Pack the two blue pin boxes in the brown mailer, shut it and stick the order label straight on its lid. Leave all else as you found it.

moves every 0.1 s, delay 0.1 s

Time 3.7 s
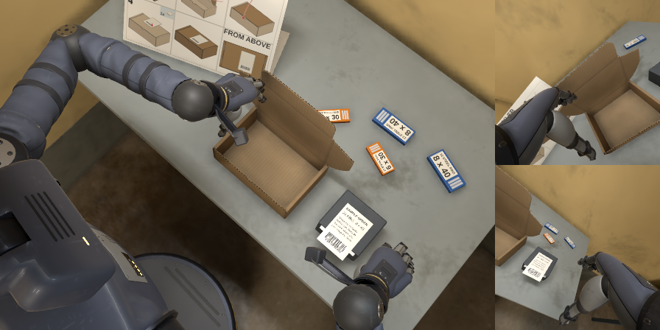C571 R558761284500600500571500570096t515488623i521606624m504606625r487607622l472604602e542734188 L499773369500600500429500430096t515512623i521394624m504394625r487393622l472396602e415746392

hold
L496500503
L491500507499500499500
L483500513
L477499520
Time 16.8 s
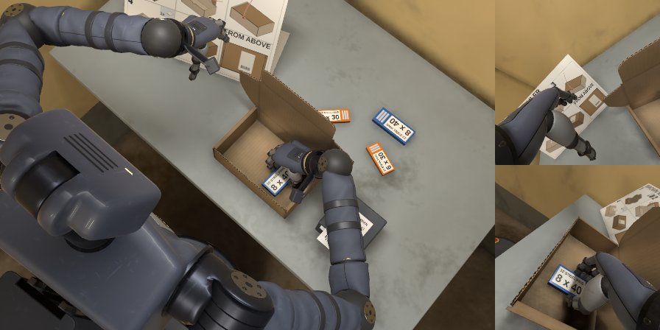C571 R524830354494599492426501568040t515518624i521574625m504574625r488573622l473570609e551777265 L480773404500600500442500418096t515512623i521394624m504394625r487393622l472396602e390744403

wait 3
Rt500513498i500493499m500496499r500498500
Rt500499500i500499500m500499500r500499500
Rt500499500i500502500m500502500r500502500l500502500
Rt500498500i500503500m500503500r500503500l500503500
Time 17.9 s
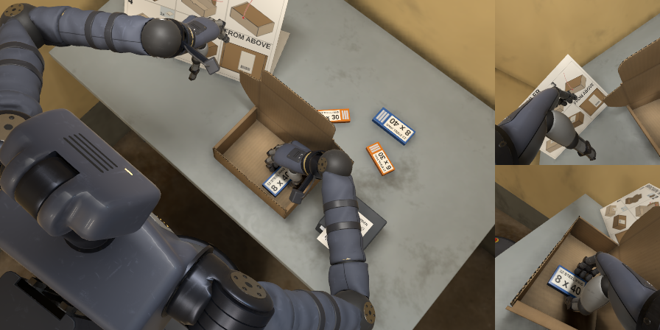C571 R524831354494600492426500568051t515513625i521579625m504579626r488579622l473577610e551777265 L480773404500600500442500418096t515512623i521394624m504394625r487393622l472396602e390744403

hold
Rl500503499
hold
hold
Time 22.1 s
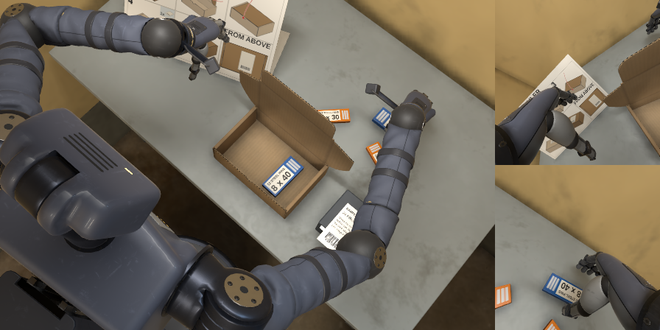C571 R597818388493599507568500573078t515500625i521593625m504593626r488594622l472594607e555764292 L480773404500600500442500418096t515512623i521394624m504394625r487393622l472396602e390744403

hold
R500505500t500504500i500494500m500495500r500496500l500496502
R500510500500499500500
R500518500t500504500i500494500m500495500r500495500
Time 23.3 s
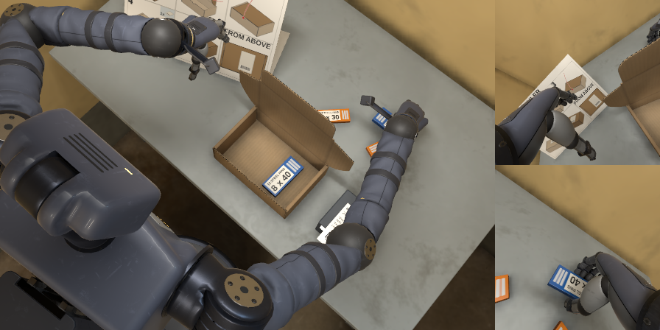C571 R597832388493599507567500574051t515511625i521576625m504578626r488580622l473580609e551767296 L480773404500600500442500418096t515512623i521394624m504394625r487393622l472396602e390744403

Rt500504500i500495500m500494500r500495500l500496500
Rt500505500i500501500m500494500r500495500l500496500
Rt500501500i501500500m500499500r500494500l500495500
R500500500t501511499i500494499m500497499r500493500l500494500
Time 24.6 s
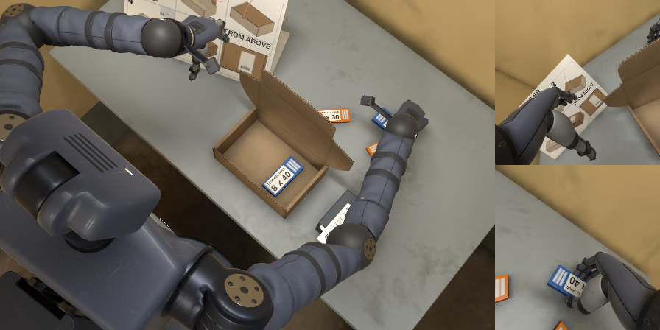C571 R597832388492599507567500574040t516516625i521572625m504572626r487572622l473567609e551767296 L480773404500600500442500418096t515511623i521395625m504395625r488394622l472396603e390744403

R499475496500498500500 Lt500493500i500506500m500505500r500505500l500504502
R498465491500496500500e516494479 Li500505500m500505500r500505500
R497458483501492500500 Lt500495500i500504500m500505500r500505500l500503501
R496454476501489500500t500527493 Lt500494500i500505500m500505500r500505500
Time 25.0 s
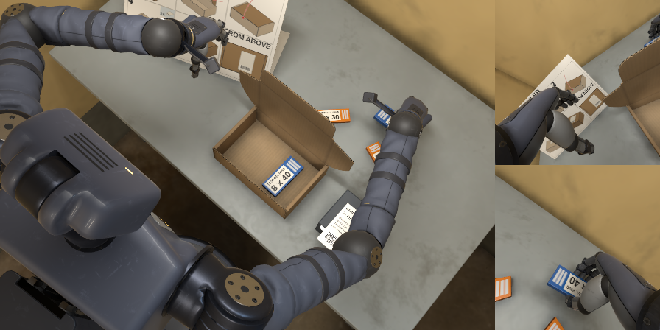C571 R597823387492599507565500576040t516517625i521572625m504572626r487572621l473567609e555766290 L480773404500600500442500418085t515503624i521404625m504402625r488402622l472401605e390744403

R494454471500487500500 Lt500494500i500505500m500505500r500505500
R491453469500486499500 Lt500494500i500504500m500505500r500505500l500506503
R487455468501485499500 Lt500494500i500505500m500505500r500505500l500514504
R483456468501485500500 Lt500494500i500505500m500505500r500505500
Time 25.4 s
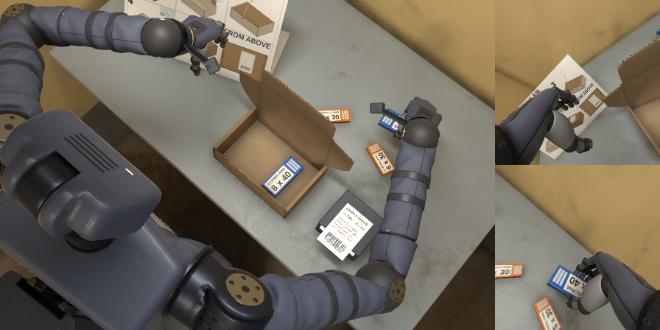C571 R594804375493600506550498586040t516517624i521572625m504572626r487572621l473567609e563762274 L481773404500600500442500418073t515497624i521409625m504408625r488408622l472404606e390744403

R480458467500484500500 Lt500495500i500505500m500505500r500505500
R477459467500484500500 Lt500495500i500505500m500505500r500505500l500504500
R472462468500484500500 Lt500495500i500505500m500505500r500505500l500503500
R468465469500485500500 Lt500496500i500505500m500505500r500505500l500503500
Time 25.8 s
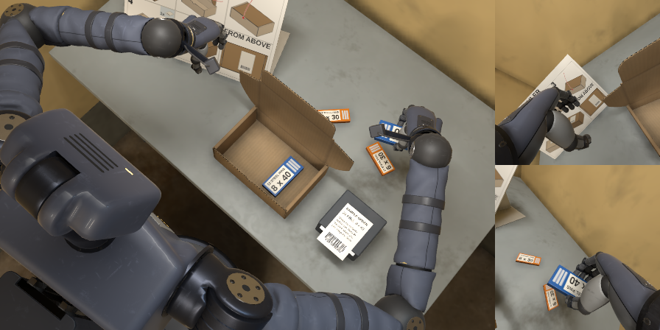C571 R586786361493600506530497595040t516517624i521572625m504572626r487572621l473567609e568755259 L480773404500600500442500418060t515490624i521416625m504414625r488414622l472417610e390744403

R464469469500485500500 Lt500496500i500505500m500505500r500505500l500503500
R461473470499484500500t499527493i499485496r501497499e504480472 Lt500496500i500505500m500505500r500505500l500503500
R457477473499484500500 Lt500496500i500505500m500505500r500505500l500503500
R454482475500485501500 Lt500496500i500505500m500505500r500505500l500504500
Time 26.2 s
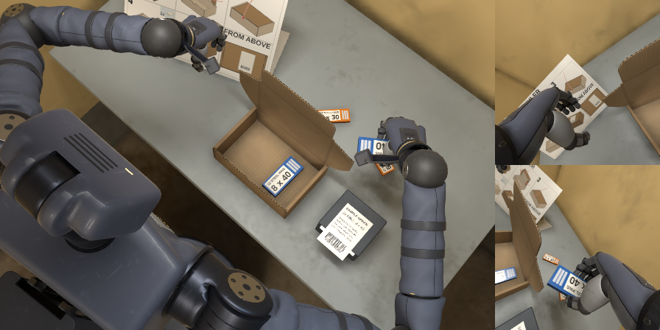C571 R571773348493600504508496600040t516517624i521572625m504572626r487572621l473567609e570748246 L480773404500600500442500418049t515485624i521422625m504421625r488421622l472422610e390744403

R450488479500485501500 Lt500496500i500505500m500505500r500505500
R448494483499485500500 Lt500496500i500505500m500505500r500505500l500504500
R446502488499486500500 Lt500496500i500505500m500505500r500505500l500504500
R447508493499487501500 Lt500496500i500505500m500505500r500505500l500504500
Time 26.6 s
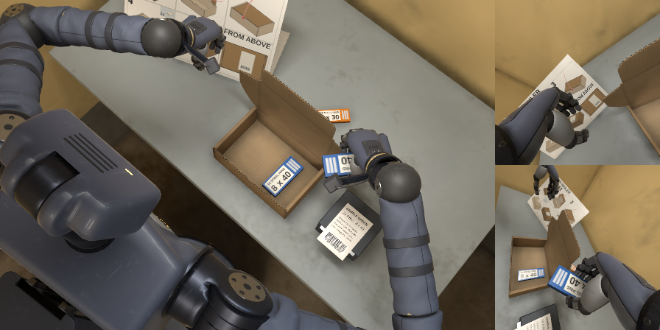C571 R551768339493600502486497599040t515517624i521572625m504572626r488572621l473567609e570744239 L480773404500600500442500418038t515480624i521428625m504427625r488427622l472426610e390744403

R449515500499488501500 Lt500496500i500505500m500505500r500505500l500504500
R452522507499489501500 Lt500496500i500505500m500505500r500505500l500505500
R456528514499490501500 Lt499496500i500505500m500505500r500505500l500505500
R461533520499492501500 Lt499496500i500506500m500505500r500505500l500506500
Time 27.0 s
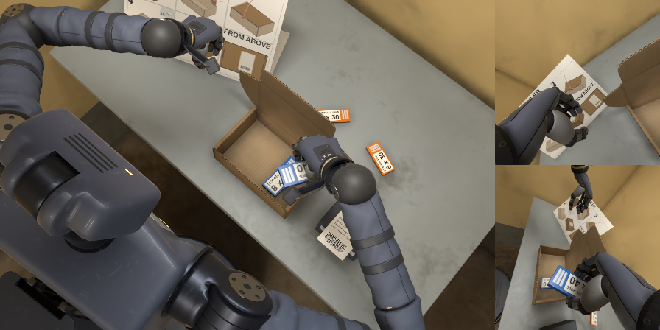C571 R529774339493600500469498595040t515517624i521572625m504572626r488572621l473567609e569751246 L480773404500600500442500418027t516476624i521434626m504433625r488433622l472431610e390744403

R468536525499493500500 Lt500496500i500506500m500505500r500505500l500506500
R474538528499494500500 Lt500496500i500506500m500505500r500505500l500506500
R480539532499496501500 Lt500495500i500506500m500505500r500505500l500506500
R485540534500496501500 Lt500495500i500506500m500505500r500505500l500506500
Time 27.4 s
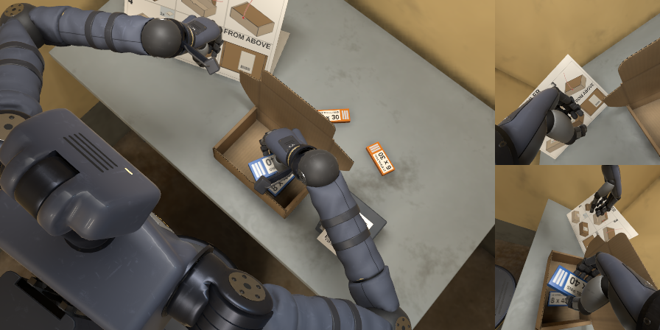C571 R515790349492600497458500591040t515517624i521572625m504572626r488572621l473567609e562764260 L480773404500600500442500418015t515471624i521442626m504440625r488440622l472439610e390744403

R490538534500497501500 Lt500495500i500506500m500505500r500505500l500506500
R494534531500498501500 Lt500495500m500505500r500505500
R497525524 Lt500495500i500503499m500505500r500505500
R499516516 Lt500495500
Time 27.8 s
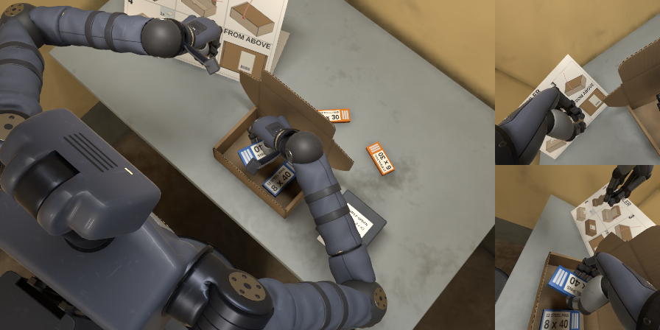C571 R510806363491599495454500589040t515517624i521572625m504572626r488572621l473567609e555772272 L480773404500600500442500418003t515465624i521448626m504446626r488446622l472446610e390744403

R500507508 Lt500495500
R500501502500500500500 Lt500495500
Lt500494498i500504499m500502499
Lt502481492i499511496m500505497
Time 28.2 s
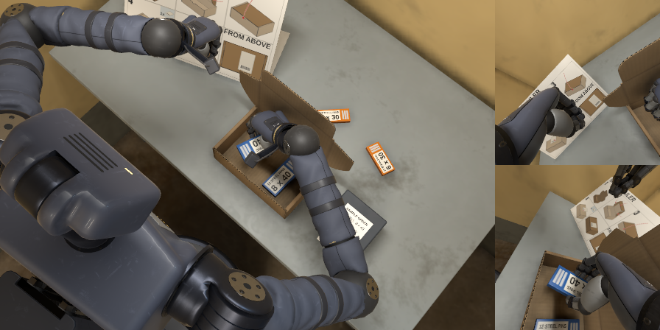C571 R509811367491599495454500589040t515517624i521572625m504572626r488572621l473567609e553774275 L480773404500600500442500418000t515460625i521448626m504449626r488449622l472447610e390744403

R500500500
R500505500 Lt501492497i499506498m500502499
R500512500 Lt501499499i500503499m500500501
R500521499501499500500 Lt501500500i500503499
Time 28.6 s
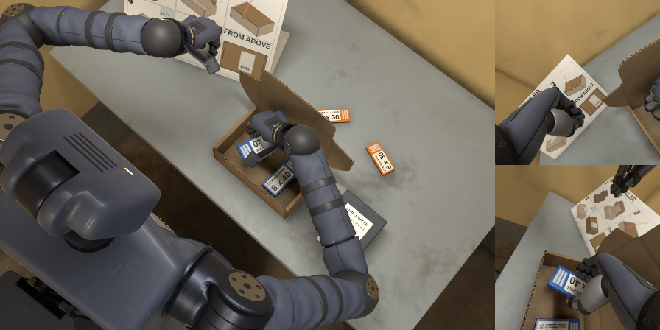C571 R509811367491599495454500589040t515517624i521572625m504572626r488572621l473567609e553774275 L480773404500600500442500418000t514457623i521449626m504451624r488449622l472447610e390744403

R500527499 Lt501499499
R500529500 Li500502499m500500499
R499528500t501527494m500490497r500497500
R499523500
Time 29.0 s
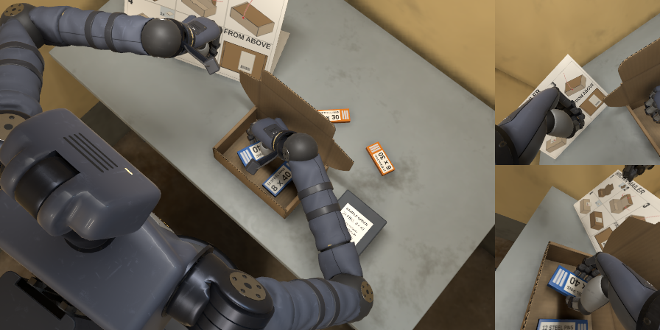C571 R509822367491599495453500588040t515517624i521572625m504572626r488572621l473567609e550777273 L480773404500600500442500418000t515459624i521449626m504451625r488449622l472447610e390744403

R500516500
R501510500
R500505500
hold
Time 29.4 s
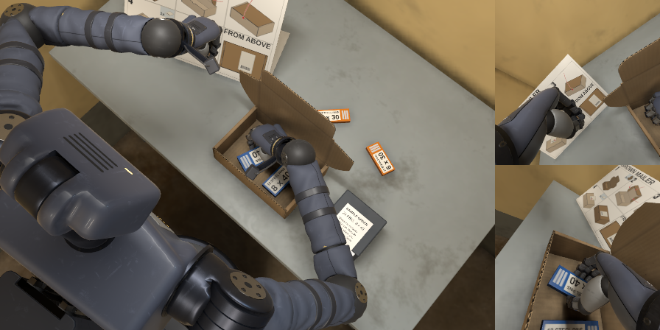C571 R509830367491599495453500588040t515516624i521572625m504572626r488572622l473567609e548779273 L480773404500600500442500418000t515459623i521449626m504450624r488449622l472447610e390744403

Lt500497499
R500499500
hold
R500500500t501519496i500490498m500493498 L501499499t501497500i499503499
Rt500506500i500497500m500498500r500499500 L505495499501501498500
Rt500499500i500501500m500501500r500501500l500501500 L510489498501502496500
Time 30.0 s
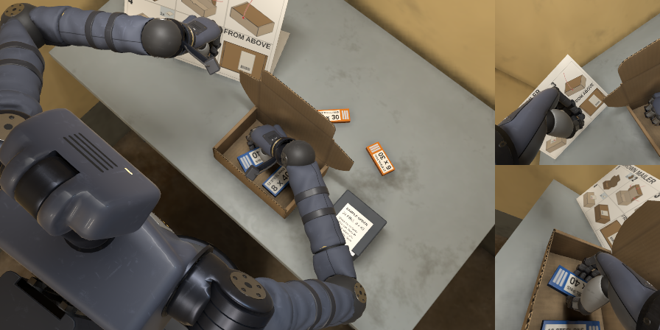C571 R509831367491599496453500588041t515516624i521572625m504572626r488572622l473567609e548779273 L481773404500600500442500419000t514459624i521449626m504450624r488449622l472447610e390744403

Rt500498500i500502500m500502500r500503500l500503500 L517481496502504494500i500503499
Rt500498500i500504500m500504500r500504500l500504500 L524475493504506492500
Rt500497500i500504500m500505500r500506500l500506500 L530472488505506491500t501497499
R501497499t500490499i500512500m500513499r500512500l500519500 L532472484506506491500
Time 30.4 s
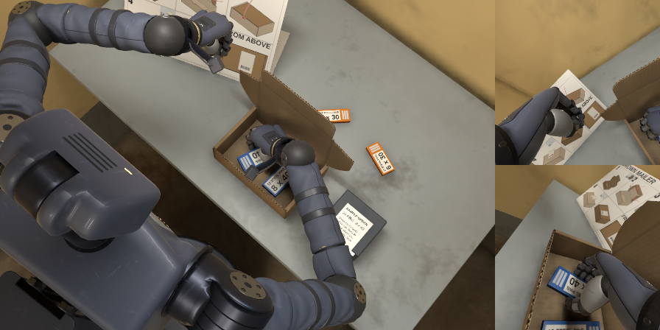C571 R509831367491599496453499588047t515513625i521575625m504575626r488576622l473570609e548779273 L489764402510599504437510423000t515459624i521449626m504450625r488449622l472447610e394743404

R501490499t500493500 L533474480506507491500
R500481500t500497500m500507500 L534478476507507491500
R500469499501500499500 L535485474508506492500e534499499
R503461497502501500500 L535493473509505493500e535500497
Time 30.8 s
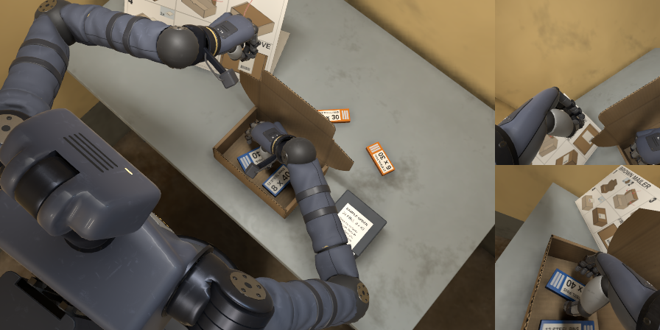C571 R509825367491599496453499588065t515506624i521586625m503587626r488587622l472589609e549778273 L504754393523596512432525431000t515459624i521449626m504450625r488449622l472447610e407743405

R507458492505502500500 L534501475509505494500
R511459488509503501500 L530506477508504495500
R515462483513504501500 L522507483505503497500m500501500
R517465479516505502500 L514506490503502498500
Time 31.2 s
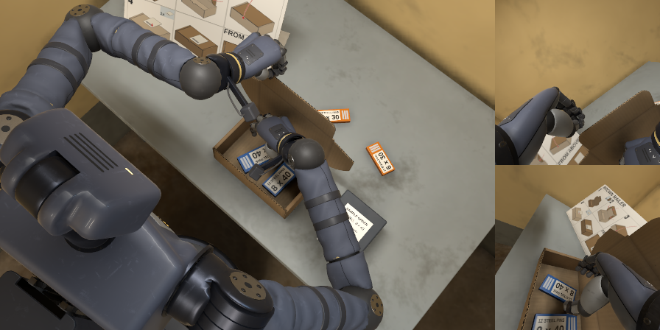C571 R513807364491599507456490589065t515507624i521586625m503587626r488587622l472589609e554774267 L518754383532592522430538439000t515459624i521449626m504450625r488449622l472447610e421744403

R517468477517506503500 L506504496
R515471477517507503500
R514473478516508504500
R514475478515508505500
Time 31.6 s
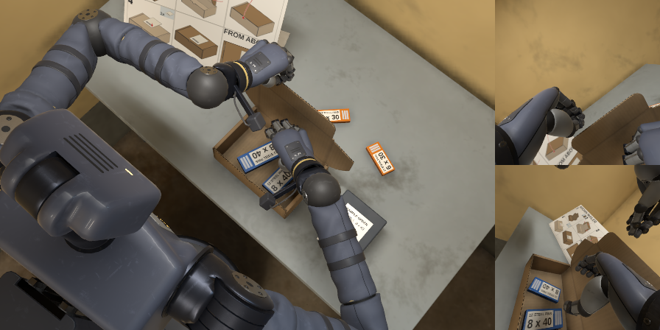C571 R520793355489594532465467588065t515507624i521586625m503587626r488587622l472589609e558768247 L521755382533592523430540441000t515459624i521449626m504450625r488449622l472447610e424746401

R514478478515509505500
R513480479515510506500
R511483480514511507500
R511487482512512507500
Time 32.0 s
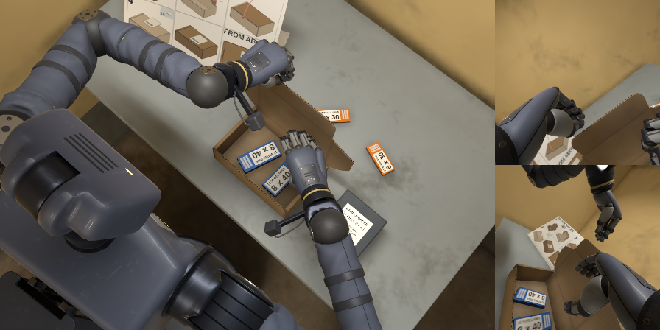C571 R525783347488584553481446582065t515507624i521586625m503587626r488587622l472589609e557759227 L521755382533592523430540441000t515459624i521449626m504450625r488449622l472447610e424746401

R513491484510513507500
R515494486509514507500
R519498490507516507500
R522502494505517506500
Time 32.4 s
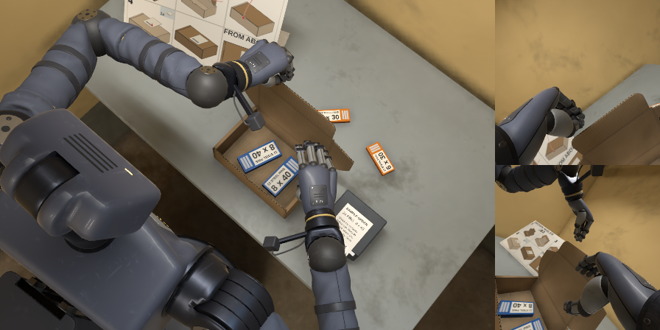C571 R531779341491574567502433574065t515507624i521586625m504587626r488587622l472589609e545761213 L521755382533592523430540441000t515459624i521449626m504450625r488449622l472447610e424746401

R526505498503517506500
R530507503501518506500 L500500500
R535508508499518505500
R538509512497518503500
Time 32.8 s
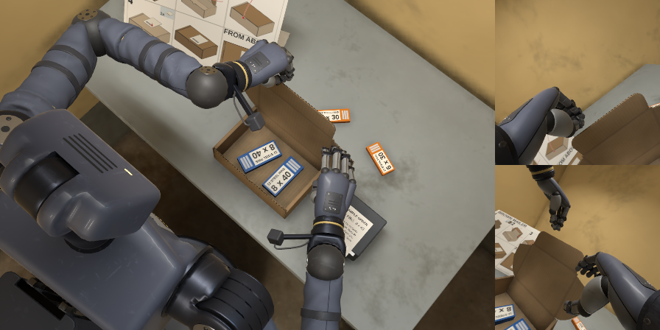C571 R543781341502571570527432568065t515507624i521586625m504587626r488587622l472589609e527774212 L521755382533592523430540441000t515459624i521449626m504450625r488449622l472447610e424746401

R542509516496518502500
R543509518495517502500
R543508519495515502500
R539507518495513501500
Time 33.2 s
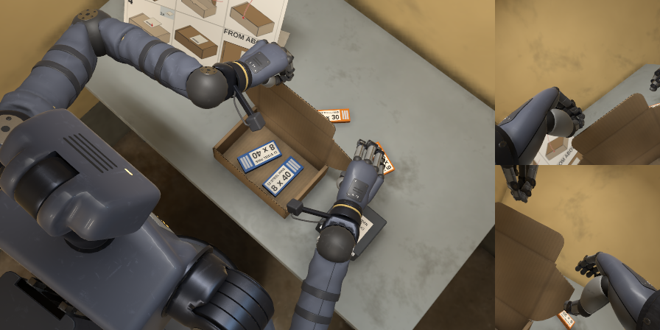C571 R562785347516576564546437563065t515507624i521586625m504587626r488587622l472589609e518788228 L521755382533592523430540441000t515459624i521449626m504450625r488449622l472447610e424746401

R530505514496510500500
R519503509497507500500
R509501504
hold
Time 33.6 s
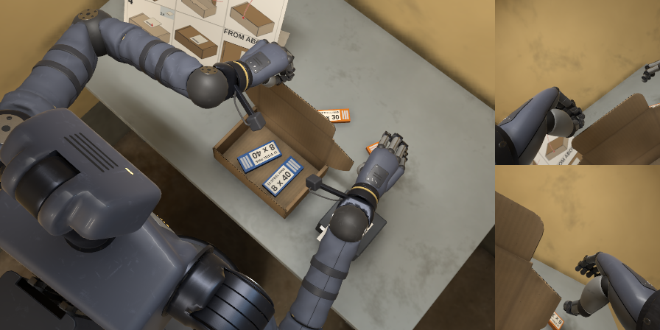C571 R573787353523579557554441560065t515507624i521586625m504587626r488587622l472589609e518793242 L521755382533592523430540441000t515459624i521449626m504450625r488449622l472447610e424746401

hold
hold
L500506500
L501512499501501500500
L501516499
